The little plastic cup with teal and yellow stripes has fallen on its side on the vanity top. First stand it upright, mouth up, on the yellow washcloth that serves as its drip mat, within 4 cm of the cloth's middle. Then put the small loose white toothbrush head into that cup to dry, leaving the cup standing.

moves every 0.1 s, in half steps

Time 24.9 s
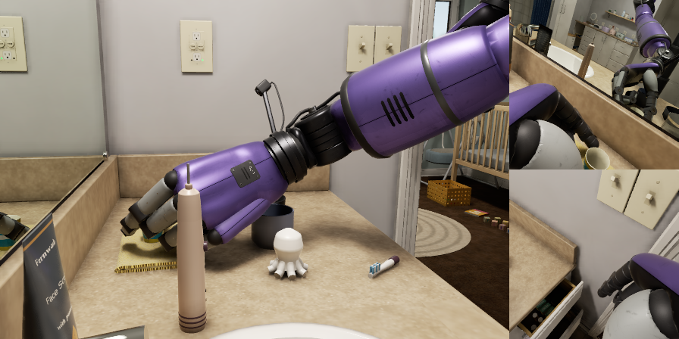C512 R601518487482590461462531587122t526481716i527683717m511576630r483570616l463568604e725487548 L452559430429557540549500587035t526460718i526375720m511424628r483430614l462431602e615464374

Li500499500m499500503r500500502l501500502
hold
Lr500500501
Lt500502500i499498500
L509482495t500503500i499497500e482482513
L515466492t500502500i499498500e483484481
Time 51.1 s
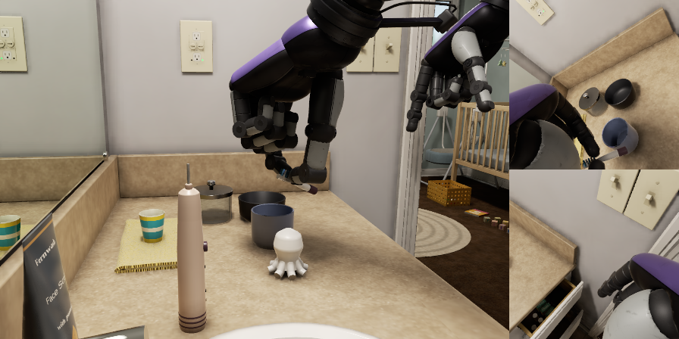C512 R601517487482590461462530587122t526481716i527683717m511576630r483570616l463568604e725487548 L508537413489599495555502416000t529436695i532402698m511422613r482426600l462428591e583372324

L426470529481514529500
L428474529483514530500
Re470514483 L427478527485512532500e486536546
L425480526485512532500e494558525
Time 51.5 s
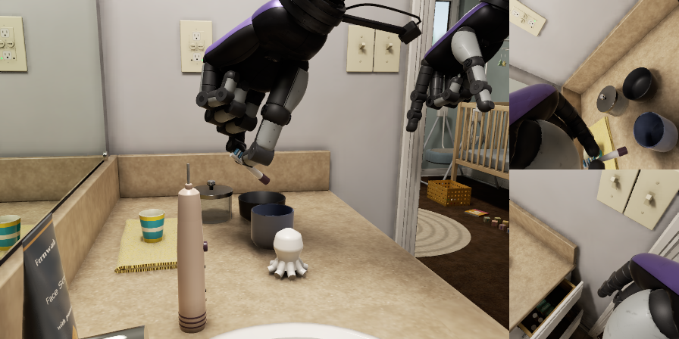C512 R601517487482590461462530587122t526481716i527683717m511576630r483570616l463568604e725487548 L490531418467593484546501411000t529436695i532402698m511422613r482426600l462428591e579369336

L424486528485514532500e498584512
L421490528489514533500e504602503
L419496527490514535500e508624499
L414500529490514535500e516648499
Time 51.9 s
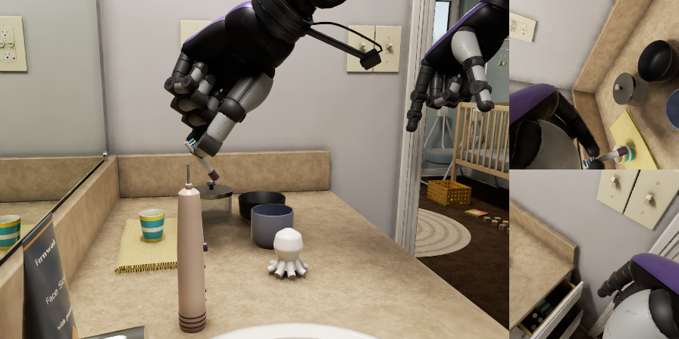C512 R601517487482590461462530587122t526481716i527683717m511576630r483570616l463568604e725487548 L470528423446582478536499407000t529436695i532402698m511422613r482426600l462428591e579382339

L415510527493514533500e523664508
L417524523495512534500e531670523
L428538519497512530500e539674537
L455546515500508522500e542660539
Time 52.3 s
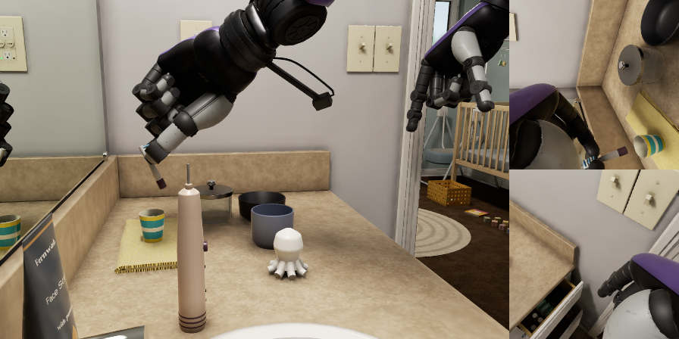C512 R601517487482590461462530587122t526481716i527683717m511576630r483570616l463568604e725487548 L450533428431569477528497404000t529436695i532402698m511422613r482426601l462428591e581406346

L481542507504504515500e541632535
L499524506e535600524
Le526570516
L505494505
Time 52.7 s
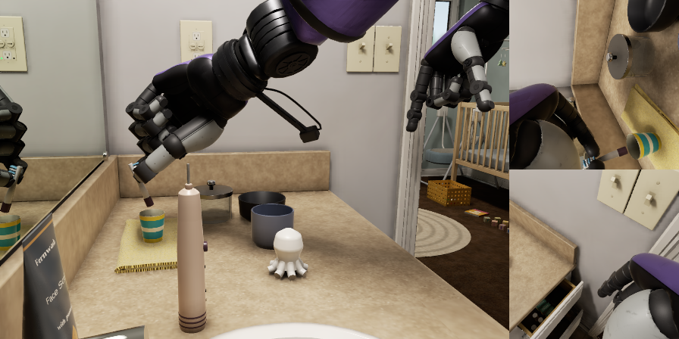C512 R601517487482590461462531587122t526481716i527683717m511576630r483570616l463568604e725487548 L447540429428565478527498404000t529436695i532402698m511422613r482426601l462428591e585418348

hold
hold
hold
hold
